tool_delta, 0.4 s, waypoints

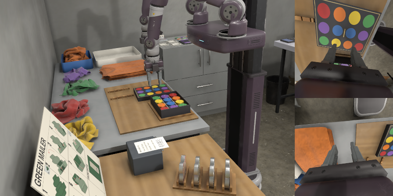R -31 477 1767, 0 100 -1, 36 -1 -93, 42. L -4 544 1432, 0 100 -1, 98 0 21, 46. Base. Camera 634, -3 40 91, 100 8 0

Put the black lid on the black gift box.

R500501500 L545495509500502501500 B500500500
